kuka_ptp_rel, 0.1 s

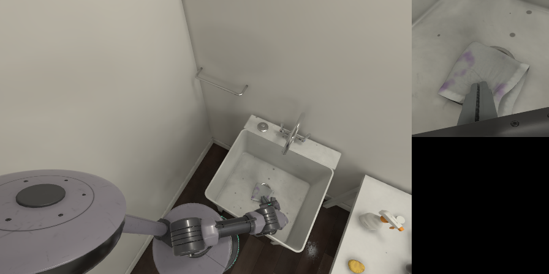R joints 46 109 58 58 47 9, 431 -189 580, 42 45 -79, 73 -68 0, 2. Torso joints 228. Camera 106 -159 2093, 31 32 -89, 52 -84 -12

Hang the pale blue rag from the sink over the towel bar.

PTP_REL {A1 0.12, A2 -0.12, A3 0.24, A4 0.04, A5 -0.01, A6 -0.19}
GRIP(2.1)
